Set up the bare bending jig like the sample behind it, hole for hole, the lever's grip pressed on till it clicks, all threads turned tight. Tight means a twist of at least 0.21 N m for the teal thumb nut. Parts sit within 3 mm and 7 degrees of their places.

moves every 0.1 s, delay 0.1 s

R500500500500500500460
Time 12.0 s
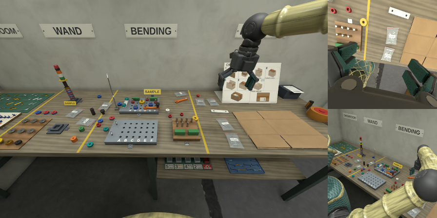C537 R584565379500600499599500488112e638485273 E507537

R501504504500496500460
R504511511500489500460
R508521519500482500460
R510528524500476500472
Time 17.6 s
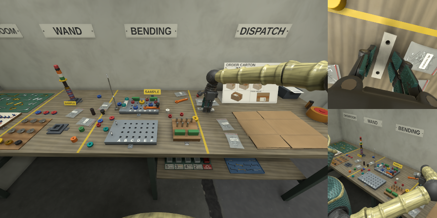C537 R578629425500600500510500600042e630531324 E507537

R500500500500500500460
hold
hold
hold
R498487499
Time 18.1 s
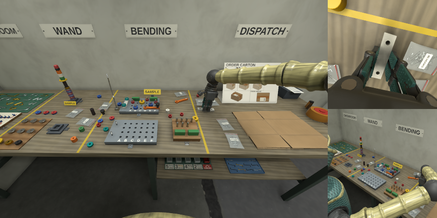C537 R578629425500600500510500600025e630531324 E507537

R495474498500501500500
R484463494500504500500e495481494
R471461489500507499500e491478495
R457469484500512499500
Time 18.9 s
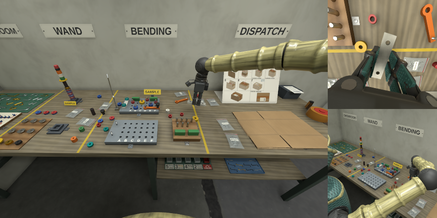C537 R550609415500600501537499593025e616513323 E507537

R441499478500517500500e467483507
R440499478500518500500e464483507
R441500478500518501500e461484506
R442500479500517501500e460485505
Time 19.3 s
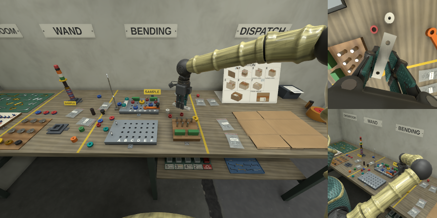C537 R524609406501600501560499580025e600505326 E507537

R441500478500517501500e457485505
R441499478500517501500e455485504
R442500478500517501500e454487502
R442500478499518501500e452489501
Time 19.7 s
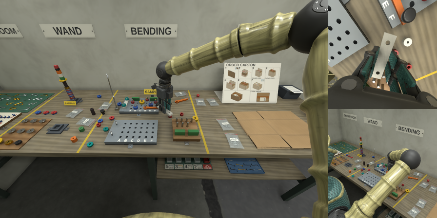C537 R501609397501600501577499564025e585500327 E507537

R442499478499518501500e451490499
R442500479500517500500e450491498
R442500479500517500500e449492496
R442500478500517501500e449493494
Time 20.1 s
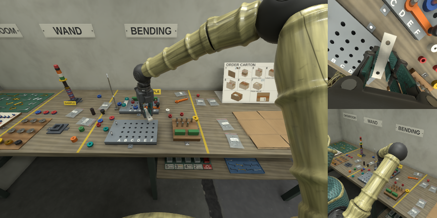C537 R475609388501600500592500540025e563495327 E507537

R442500478500517501500e449495492
R444500480500517500500e450498491
R446502480500516500500e452500490
R454504483500513501500e459502491
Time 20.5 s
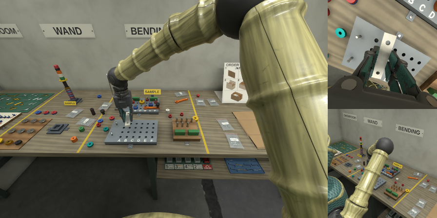C537 R450610378501600500599499515025e539493324 E507537

R464505487501510501500e468503493
R478507491500506501500e482506500
R489509495500503501500e494508505
R496506499e500506505
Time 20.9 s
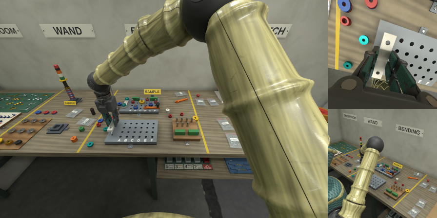C537 R433613372500600500600500498025e524496322 E507537

Re501502503
hold
hold
hold
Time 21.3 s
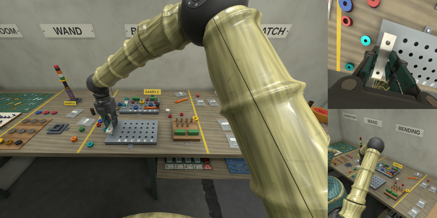C537 R432614372500600500600500498025e525496322 E507537

R502501500
R503503500500499500500
R502504501
R501504501
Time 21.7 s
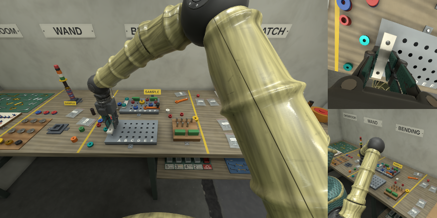C537 R433615372500600500600500499025e525496323 E507537

R500504500
R500505499
R500505500
R500504500
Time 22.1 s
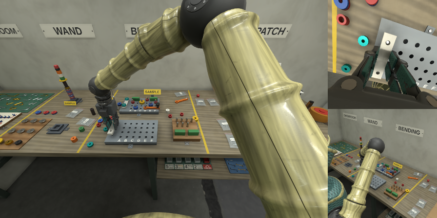C537 R433617372500600500600500499025e524497323 E507537

R500504500
R500504500
R500505500
R500505500
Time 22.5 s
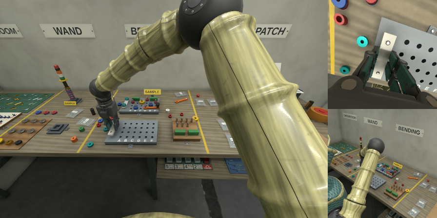C537 R433620372500600500600500499025e524498324 E507537

R500504500e502506505
R500504500e506508508
R501505500e506508508
R500504499e505507507
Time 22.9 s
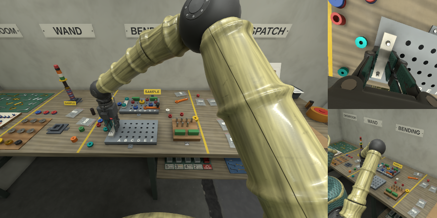C537 R433622372500600500600500499025e525500326 E507537

R499502499e503505504
Re501502502
hold
hold
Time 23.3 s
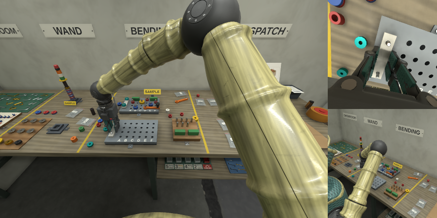C537 R433622372500600500600500499025e526502328 E507537

R501501500500500500510
R500501500500500500507
hold
R500500500
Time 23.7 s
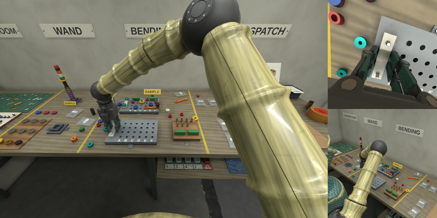C537 R433623372500600500600500499032e526502328 E507537

R500497500
R500487500
R499476500500498500500
R495476501500489500500
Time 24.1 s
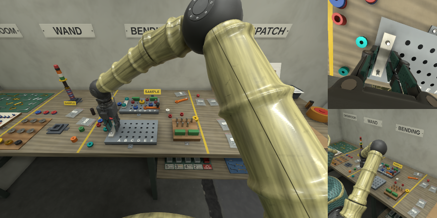C537 R433619372500600500600500499032e527501327 E507537

R491482503500479500511e506507507
R490490504500473499500e506514512
R490494504500470500500
R489497503500468500500
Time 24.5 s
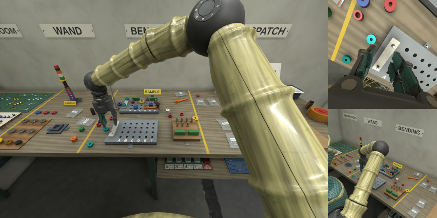C537 R429612373500600500595500532043e529503329 E507537

R489499504500468500500
R488500504500468500500e500519512
R489501504500468500500e499520512
R489502504500468500500e498519510
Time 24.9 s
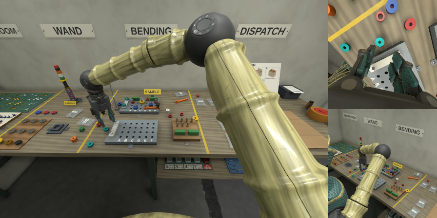C537 R424612376500600500563500577043e529512335 E507537

R489504503501468500500e497519510
R491507503501468500500e498519510
R492509503500470500500e498519509
R493513502500475500500e497519508
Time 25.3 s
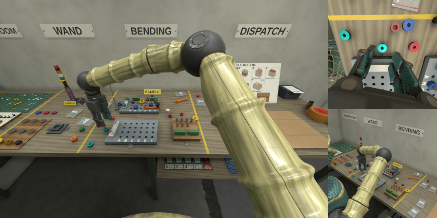C537 R420614377500600500525500597043e529519339 E507537

R493517502500480500500
R496518501500489500500
R498516500
R499509500
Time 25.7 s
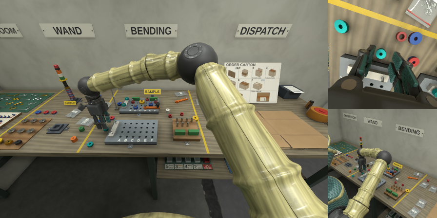C537 R418621378501600500501500600043e527526341 E507537

R500502500
hold
hold
R501504498
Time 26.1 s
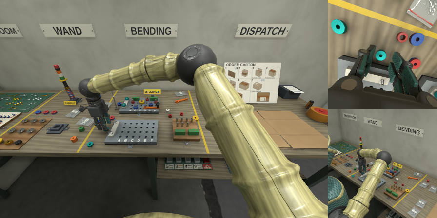C537 R418622378500600500502500600043e526527342 E507537

R502508497
R502508498
R501506499
R500507499
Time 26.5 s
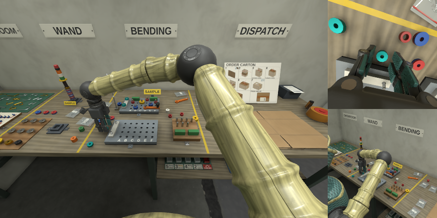C537 R418625377500600500502500600043e526528342 E507537

R500507499e501506503
R500505500
R500503501
hold
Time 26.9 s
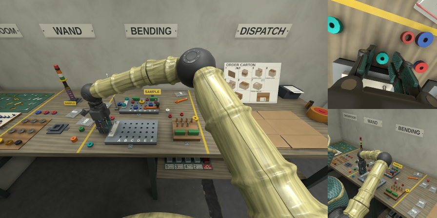C537 R418628377500600500502500600043e526530343 E507537

hold
R500499500500500500460
R500500499500500500460
R500500499500500500460
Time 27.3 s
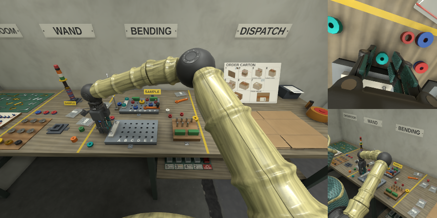C537 R418628377500600500502500600034e526530343 E507537

hold
hold
hold
R501488500
R501476501500499500500
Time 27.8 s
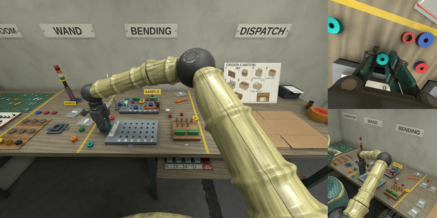C537 R418628377500600500502500600026e526530343 E507537

R504470501500495500500
R507472502500491500500e512491499
R510476504500487500500e515495501
R513483505500484500500e516498503
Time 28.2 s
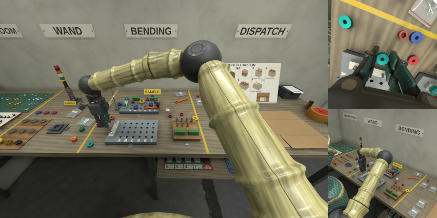C537 R420617377500600500494500600026e530524342 E507537

R515490506500483500500e517500504
R518495507500483500500e518503505
R519499507500482500500e519504505
R519502507500483500500e519505505
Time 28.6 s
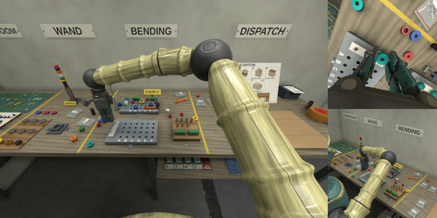C537 R428611380500600500466500594026e540525344 E507537

R514505505500488499500e513507505
R509507503500493499500e508507504
R503505502e503503501
R501502500e501500500
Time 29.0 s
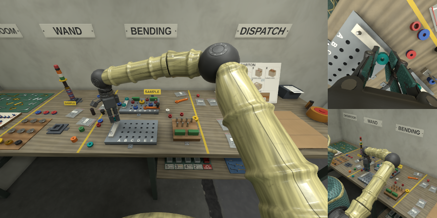C537 R433613382500600500452500588026e544527345 E507537

hold
hold
hold
R499501500
R499502499
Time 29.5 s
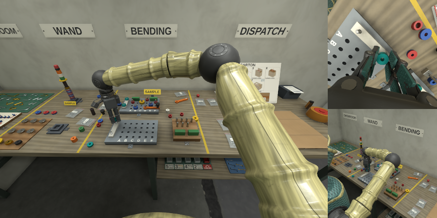C537 R433614382500600500452500587026e544527345 E507537

R500502499
R500502499
R500504500
R500505500
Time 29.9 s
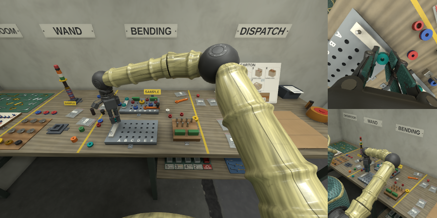C537 R433615382500600500452500587026e544527345 E507537

R500505500
R500505499
R500505499
R500505500
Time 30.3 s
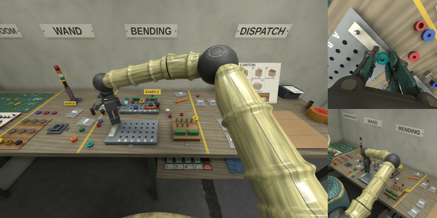C537 R433618382500600500452500587026e543528346 E507537

R500503500
hold
hold
R500500500
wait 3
R500502500500521500505
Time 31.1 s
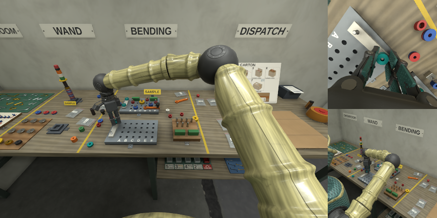C537 R433618382500600500452500587026e543528346 E507537

R500503500500543501500e493485493
R500503499500552500500e491484492
R500503500500554500500
R500503500500554500500e487480488
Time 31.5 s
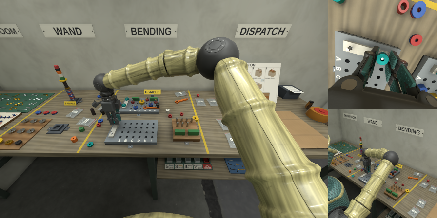C537 R433618382500600500511500599026e541523343 E507537

R500503500500555500500
R500503500500555500500e484480486
R500503499500555500500
R500503500499555500500e481481485
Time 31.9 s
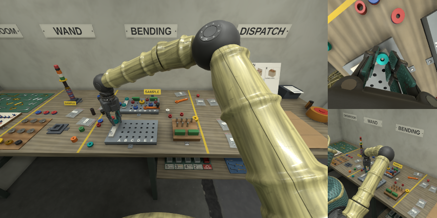C537 R433618382500600500581500558026e535514338 E507537

R500503499499554500500
R500503499500555500500e478481482
R500503499500555500500e479485483
R500503500500552500500e488493491
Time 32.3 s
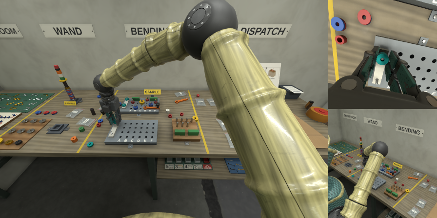C537 R433618382500600500595501470026e525503328 E507537

R500503500500548500500e497500500
R500503500499546500500e499501501
R500503500499545500500e499501500
R500503499500546500500e502503502
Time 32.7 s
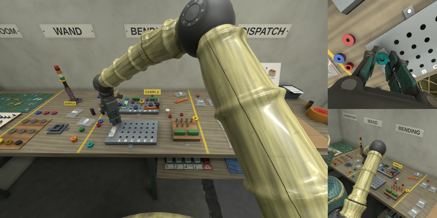C537 R433618382500600500560500420026e524503328 E507537

R500503499500546500500e501502502
R500503499500545501500e497499499
R500503499500532500500
R500503499500513500510
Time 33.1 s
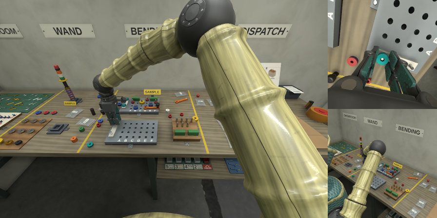C537 R433618382500600500495500400026e523502327 E507537

R500503499500488500509e507506506
R500502499500464500500
R500500501500452500500e520518519
R500499501500449500500
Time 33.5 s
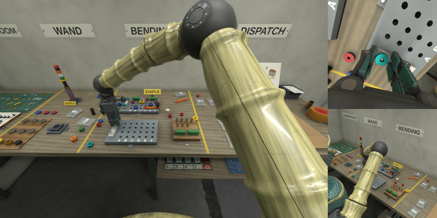C537 R433619382500600500538500407035e528507332 E507537

R500500500500449500500e519520517
R501500500500449499500
R501500500500449499500e516521515
R500499500500449500500
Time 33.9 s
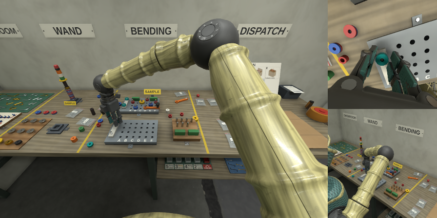C537 R433619382500600500592500461035e536516339 E507537

R500500500500449500500e513521513
R500500500500448500500
R499500500500449500500e510520511
R499500500501450500500e510520510
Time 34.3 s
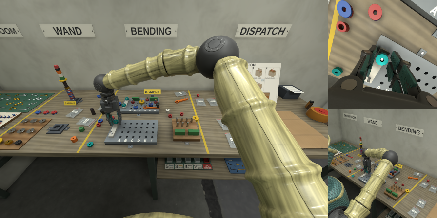C537 R433619382500600500593500538035e541525344 E507537

R500500500501449499500
R501500500500449499500e507518508
R500500499500449500500
R500501500500449500500e507518507
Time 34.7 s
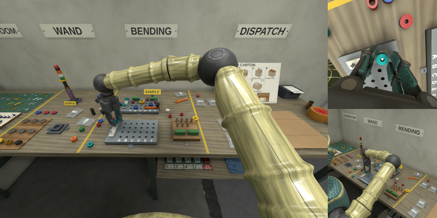C537 R433619382500600500539500592035e545532347 E507537

R500500500500449499500e506519507
R500500500500449499500
R500500500500449500500e505514505
R500499500501449500500e505516505
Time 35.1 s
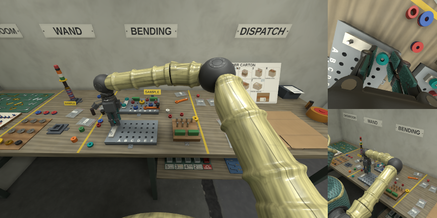C537 R433619382500600500472500596035e547538349 E507537

R500500500500449500500
R499500500500449500500e502514504
R499500499500449500500
R501501500501450499500e502512503
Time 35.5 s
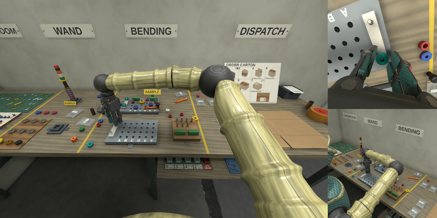C537 R433619382500600500408500539035e549545352 E507537

R500500500501465500500
R500500500500485500500
hold
hold
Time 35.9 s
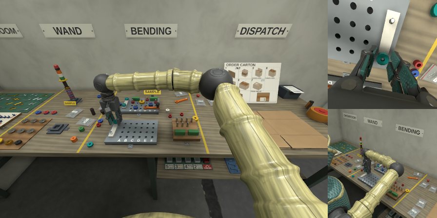C537 R433619382500600500400500507035e549547352 E507537

R500500500500522500487e499496499
R500500499500544500500e498491498
R499499499500551500500
R500500500500551500500e498487496
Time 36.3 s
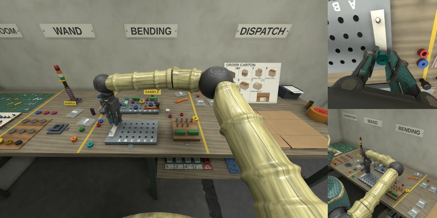C537 R433619382500600500412500548027e549546352 E507537

R500500500500551501500
R500500500500550501494e498487496
R500500500500551500500e497488496
R500500500500551500500
